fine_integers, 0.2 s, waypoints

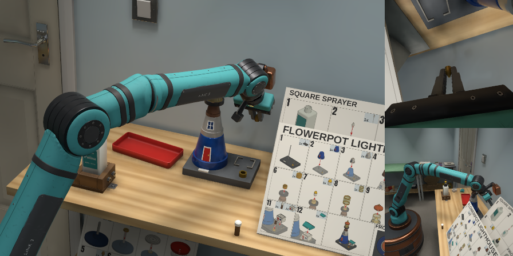R 1021 -196 156, 57 11 -81, -19 98 0, 13. Camera -545 -969 1069, 73 47 -49, 56 -82 5
102089,-19631,15559,-2439,25084,776,1290

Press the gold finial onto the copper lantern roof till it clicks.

100910,-19118,22830,-2639,25155,833,30
